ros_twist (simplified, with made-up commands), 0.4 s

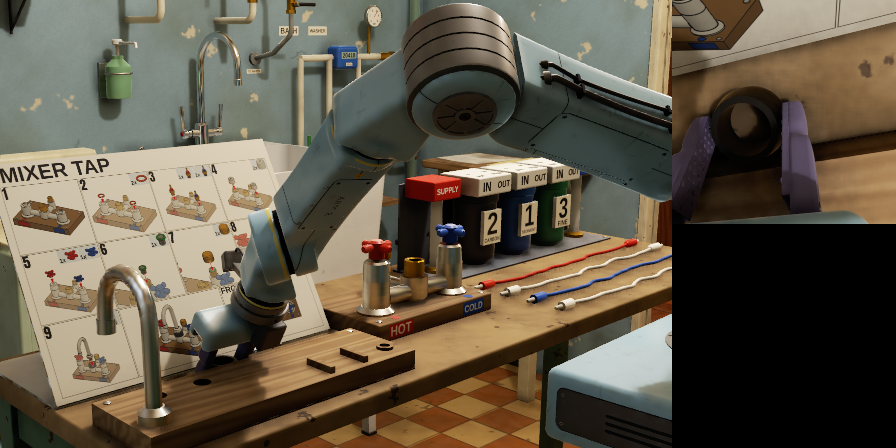R 552 334 -7, 50 -4 -87, -7 -100 0, 44. Base. Camera -324 1041 399, 69 -69 -20, -71 -71 0

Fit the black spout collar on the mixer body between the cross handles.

twist: {linear: {x: 0.001, y: -0.010, z: 0.083}, angular: {x: 0.00, y: 0.00, z: 0.00}}
gripper: {position: 0.039}
cmd_vel: {linear: {x: 0.000, y: 0.000}, angular: {z: 0.000}}
